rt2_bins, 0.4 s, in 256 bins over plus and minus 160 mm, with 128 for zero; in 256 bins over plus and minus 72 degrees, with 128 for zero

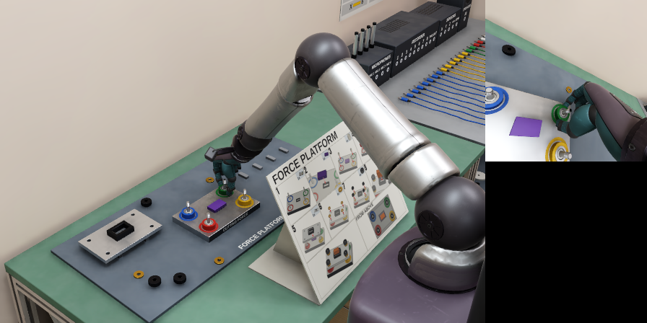R 693 -194 43, 0 0 -100, 94 -34 0, 16, tips 16 24 124, 16 66 126, 7 45 62, -10 43 56, -22 42 51. Base. Camera -164 821 951, 52 -67 -53, -78 -62 1

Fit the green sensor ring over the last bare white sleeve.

0 128 128 128 128 128 128 185 127 115 130 128 142 130 128 128 130 128 128 129 128 128 129 128 128 128
